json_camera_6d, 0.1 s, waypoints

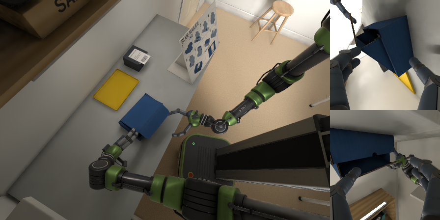R 37 71 771, -97 24 0, 22 91 -34, 96, tips 0 -56 146, 12 55 147, -12 60 146. L -178 122 726, 41 -55 72, -68 35 65, 94, tips 0 57 146, 12 -53 147, -12 -56 146. Base. Camera 1617, 9 -38 -92
{"right": {"position": [0.037, 0.071, 0.771], "rotation": [0.084, 0.329, 0.941, 0.220, 0.915, -0.339], "gripper": 0.096, "thumb": [0.000, -0.056, 0.146], "index": [0.012, 0.055, 0.147], "middle": [-0.012, 0.060, 0.146]}, "left": {"position": [-0.178, 0.122, 0.726], "rotation": [0.609, 0.759, 0.231, -0.677, 0.346, 0.650], "gripper": 0.094, "thumb": [0.000, 0.057, 0.146], "index": [0.012, -0.053, 0.147], "middle": [-0.012, -0.056, 0.146]}, "base": [0.000, 0.000, 0.000]}

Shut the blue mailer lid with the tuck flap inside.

{"right": {"position": [0.049, 0.024, 0.712], "rotation": [0.153, 0.363, 0.919, 0.286, 0.874, -0.393], "gripper": 0.095, "thumb": [0.000, -0.056, 0.145], "index": [0.012, 0.055, 0.147], "middle": [-0.012, 0.056, 0.147]}, "left": {"position": [-0.179, 0.122, 0.726], "rotation": [0.608, 0.759, 0.232, -0.679, 0.346, 0.647], "gripper": 0.093, "thumb": [0.000, 0.058, 0.145], "index": [0.012, -0.052, 0.147], "middle": [-0.012, -0.056, 0.146]}, "base": [0.000, 0.000, 0.000]}
